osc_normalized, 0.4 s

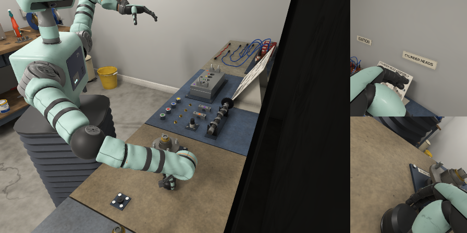R 459 -352 23, 0 0 -100, -36 93 0, 60, tips 13 3 105, 18 76 106, 3 77 105. L 377 157 499, 44 -73 -52, -89 -45 -11, 81, tips 13 10 103, 18 -89 104, 3 -89 105. Base. Camera 458 -918 727, 4 82 -58, 100 -5 0

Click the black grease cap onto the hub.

[0.000, 0.000, 0.000, 0.000, 0.000, 0.000, -0.32, 0.000, 0.032, 0.000, 0.000, -0.028, 0.000, 0.000, -0.034, 0.000, 0.000, 0.000, 0.000, 0.000, 0.000, 0.000, -1.00, 0.000, 0.000, 0.000, 0.000, 0.000, 0.000, 0.000, 0.000, 0.000, 0.000, 0.000, 0.000]
